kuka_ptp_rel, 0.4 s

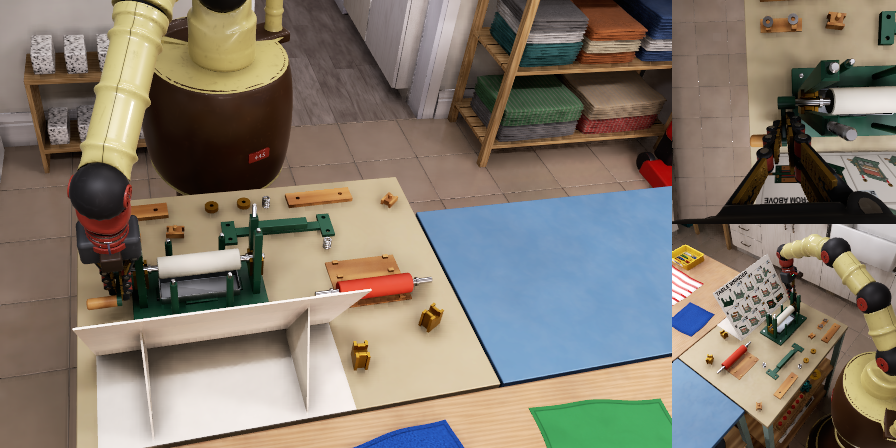R joints 45 47 18 60 -5 67 -20, 506 -505 94, -21 9 -97, 38 92 0, 7. Torso joints 288. Base. Camera 1307 -782 1017, -53 51 -68, 62 78 11

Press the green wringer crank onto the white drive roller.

PTP_REL {A1 -0.45, A2 -0.25, A3 0.14, A4 0.31, A5 0.08, A6 -0.16, A7 0.43}
GRIP(0.0)
